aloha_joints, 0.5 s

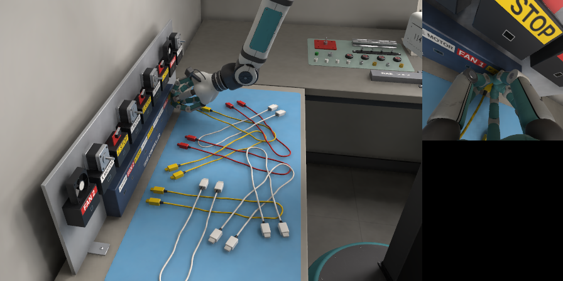R joints 36 76 85 -19 -43 116, 690 -383 60, 82 -31 -48, -49 -82 -29, 8, tips 0 -10 143, 10 -3 143, 6 8 143, -6 14 145, -12 -12 145. Torso joints 896. Camera 723 708 688, -10 -80 -59, -99 14 -1
[0.622, 1.321, 1.485, -0.331, -0.749, 2.030, 0.05, 0.000, -0.010, 0.143, 0.010, -0.003, 0.143, 0.006, 0.008, 0.143, -0.006, 0.014, 0.145, -0.012, -0.012, 0.145, 0.896]

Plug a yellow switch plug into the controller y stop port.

[0.638, 1.379, 1.481, -0.329, -0.932, 2.010, 0.23, 0.000, -0.026, 0.147, 0.028, -0.010, 0.147, 0.015, 0.021, 0.146, -0.016, 0.021, 0.147, -0.027, -0.008, 0.147, 0.896]
